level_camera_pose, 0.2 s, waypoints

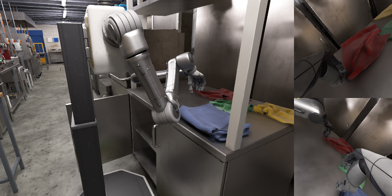R 295 297 998, 6 100 5, 80 -8 60, 48, tips 13 19 134, 25 83 136, 6 83 136, -11 84 131. L 386 385 1329, 12 99 4, -94 13 -31, 0, tips 17 -40 135, 26 -55 136, 8 -57 136, -11 -51 132. Base. Camera 1280, -1 32 95, 100 2 0
R574574499506600505580492560048t500500500i500500500m500500500r500500500 L596596582512599504406513469000t500500500i500500500m500500500r500500500 B500500500

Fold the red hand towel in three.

R574575503506600505580493560048 L589597584513599504406514469000t505462481i494523489m498513493r500499500
